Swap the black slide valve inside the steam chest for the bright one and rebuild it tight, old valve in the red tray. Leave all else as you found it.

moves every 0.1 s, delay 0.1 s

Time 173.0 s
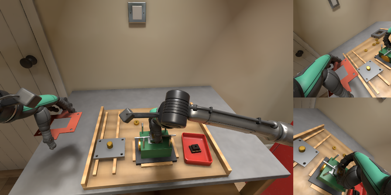C535 R511600332500600500490500599029t515524624i524568625m507568625r490543556l478542551e596561287 L443579324520597511497511401096t515516621i521399626m505386623r488387619l472400605e375550232

Li500505501r500509503
hold
hold
Rt502510498i499496499m500495498
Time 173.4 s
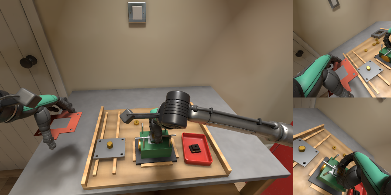C535 R511600332500600500490500599029t514524624i524568625m507569625r490543556l478542551e596561287 L443579324520597511497511401096t515516621i521400626m504386623r488387619l472400605e375550232

Rt501504500i500498500m500498500
Rt500499500i500501500m500501500
Rt500499500i500501500m500501500
Rt500498500i500502500m500502500
Rt500498500i500502500m500502500
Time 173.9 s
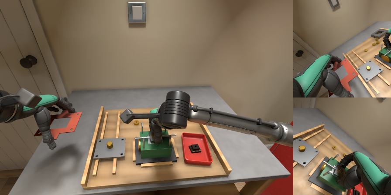C535 R511600332500600500490500599033t515522624i524570626m507570625r490543556l478542551e596561287 L443579324520597511497511401096t515516621i521400626m504386623r488387619l472400605e375550232

R500500500t500495500i500506500m500506500r500499501l500499501
Rt500494500i500507500m500507500r500499502l500500503 Lt498491502i500503501
Rr500498506l500499504
Rr500499504l501497504
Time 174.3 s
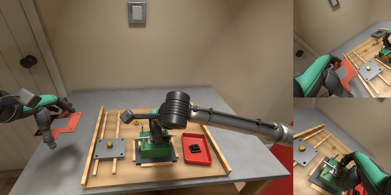C535 R511600332500600500490500599044t514517624i524577626m507577626r490542558l478541553e596561287 L443579324520597511497511401096t516516621i521400626m504386623r488387619l472400605e375550232

Rr500499507l501498505
hold
R500498500r500499503
R500490500r500500501l500500502
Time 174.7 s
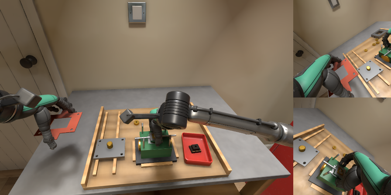C535 R511600332500600500490500599047t514516624i524578626m507578626r490540565l478539558e596561287 L443579324520597511497511401096t516516621i521399626m504386623r488387619l472400605e375550232

R501480500t501498500i499502500m500502500r500500501e500489503
R502474502t501492500i499508500m500508500
R505474507t500487500i500513500m500513500
R512476518t500483500i500516500m499516500 Lt496491502i500505501r501509503
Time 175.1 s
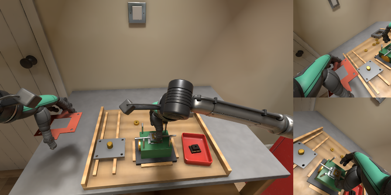C535 R512591334500600500490500599062t515508624i524586626m507586626r490540566l478539560e597557289 L443579324520597511497511401096t516516621i521399626m504386623r488387619l472400605e375550232

R519479530t500483500i500517500m499517500
R524487539t500487499i500510500m500513499
R527498542i500506499
R527506542
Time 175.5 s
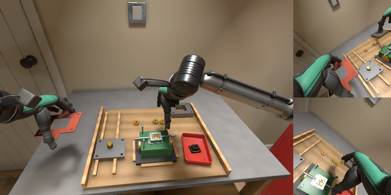C535 R519585346500600500490500599095t515491624i524602626m506602625r490540566l478539560e598555288 L443579324520597511497511401096t516516621i521400626m504386623r488387619l472400605e375550232

R527512542e504500497
R526518540e502501498
R525523539501501500500
R524526538
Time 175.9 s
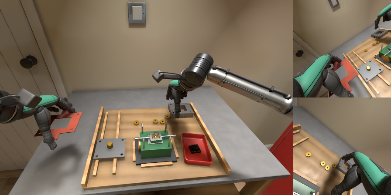C535 R530591363500600499490501599096t515490624i524603625m507604625r490540566l478539560e600555287 L443579324520597511497511401096t516516621i521400626m504386623r488387619l472400605e375550232

R524527538
R524526537
R522525535
R518520528
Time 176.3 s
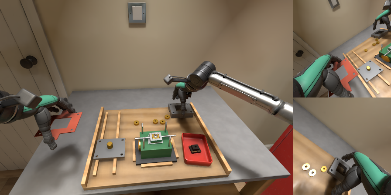C535 R542603380500600499490501600096t515490624i524603625m507604625r490540566l478539560e596559289 L443579324520597511497511401096t516516621i521400626m504386623r488387619l472400605e375550232

R512514520
R506507510
R502502503
R500500500
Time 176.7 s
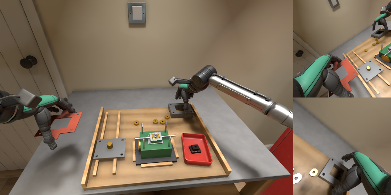C535 R545607386500600500490500600096t515490624i524603625m507604625r490540566l478539560e593560290 L443579324520597511497511401096t516516621i521400626m504386623r488387619l472400605e375550232

hold
R500501500
R500506501500502500500
R499512501
R499515501500502500500
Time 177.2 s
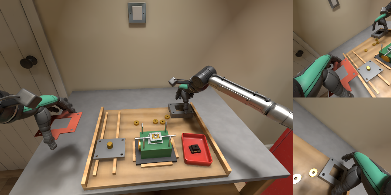C535 R545607386500600500491500600096t515490624i524603625m507604625r490540566l478539560e593560290 L443579324520597511497511401096t516516621i521400626m504386623r488387619l472400605e375550232

R499514500
R500511500
R500508500
hold
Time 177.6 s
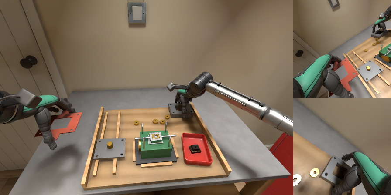C535 R545613386500600500493500600096t515490624i524603625m507604625r490540566l478539560e592562290 L443579324520597511497511401096t516516621i521400626m504386623r488387619l472400605e375550232

hold
Rt500506501i500498500m500496500
Rt500511501i500492500m500491500
Rt500514501i500490500m500487501
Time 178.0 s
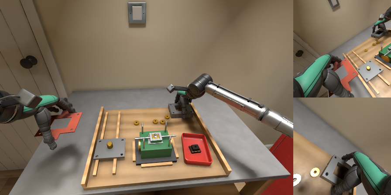C535 R545614386500600500493500600092t515493624i524601626m507602625r490540566l478539560e592563290 L443579324520597511497511401096t516516621i521400626m504386623r488387619l472400605e375550232

Rt500511500i500492499m500487501
Rt500498500i500491499m500495500
Rt500501500i500501500m500500499
Rt501519500i500494501m500493499r500500498l501500498
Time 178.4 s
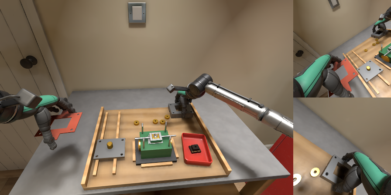C535 R545614387500600500493500600077t515499624i524591625m507592625r490540566l478539560e592563290 L443579324520597511497511401096t516516621i521400626m504386623r488387619l472400605e375550232

Rt502537497i499487501m499485498r500500497
Rt503547493i499478500m499479497l501500497
Rm499478497r500500497
Rt503545492i498477499m500477497r500500497l501500497
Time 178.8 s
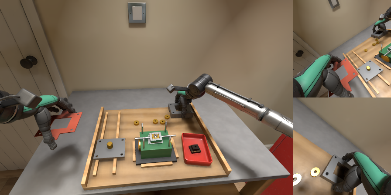C535 R545614386500600500493500600073t515503625i524591626m506591625r490540563l479539557e592563290 L443579324520597511497511401096t516516621i521400626m504386623r488387619l472400605e375550232

Rt503546492r500500497
Rr500500497l500500498
R500498500r500500497l500500498
R499489497e504493501
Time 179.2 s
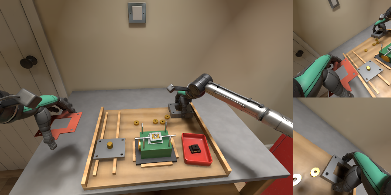C535 R545614386500600500493500600073t515502625i523591626m507591625r491540560l479539554e592563290 L443579324520597511497511401096t516516621i521400626m504386623r488387619l472400605e375550232

R496478493r499501498l500501498
R488468482
R480463471 Lt495490502
R477461463500499500500m499477496r500501499l500501499
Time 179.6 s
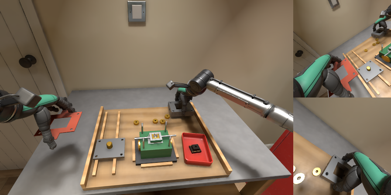C535 R542607381500600500493500600073t515503625i523591626m507591625r490541557l479540552e596559287 L443579324520598510497511401096t516516621i521400626m504386623r488387619l472400605e375550231

R477462462
R477464463
R477467463r500501499l500501499e505490499
R476467462e503490500
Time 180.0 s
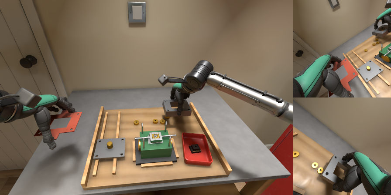C535 R532594366500600500492500600073t515503625i523591626m506591625r490542557l478541551e599556286 L443579324520598510497511401096t515516621i521400626m504386623r488387619l472400605e375550232

R475469461e500491502
R474474459500499500500e498493503
R473482457e496496504
R473490457e493499505
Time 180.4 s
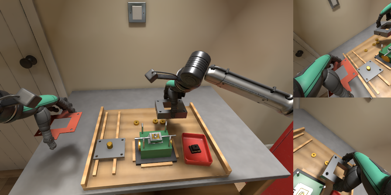C535 R522585350500600501492499600073t515503625i523591626m506591626r490542556l478542551e599554287 L443579324520597510497511401096t515516621i521400626m504386623r488387619l472400605e375550232

R474494458t501546492i499478499r500501500e491501506
R477497464e491501506
R483498473e491501506
R491497485e494500504
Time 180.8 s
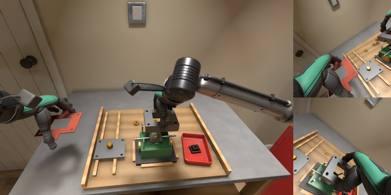C535 R512584335500600500491500600073t514503625i523591626m506591625r490543556l478542551e595555290 L443579324520597511497511401096t515516621i521400626m504386623r488387619l472400605e375550232

Re497500502
hold
hold
R499496499
